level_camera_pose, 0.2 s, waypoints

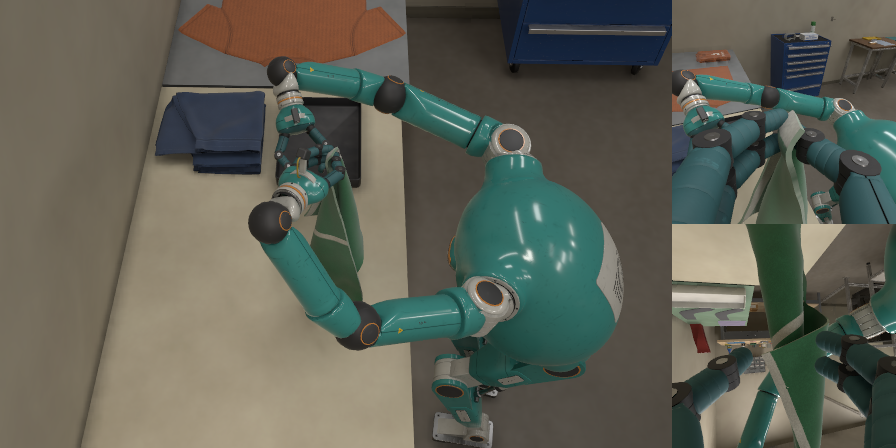R -67 1311 1095, 25 48 -84, 96 -2 27, 50, tips 0 -34 146, 12 33 147, -12 33 146. L -12 1078 930, 42 28 86, 90 -1 -43, 0, tips 0 8 146, 12 -5 147, -12 -5 148. Base. Camera 1651, 0 81 58, 100 0 0
R483828524525548416596498527050t500500500i500500500m500500500 L497769482542528586590499457000t500500500i500500500m500500500 B500500500

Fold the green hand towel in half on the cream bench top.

Lt500484493i500510496m500513494
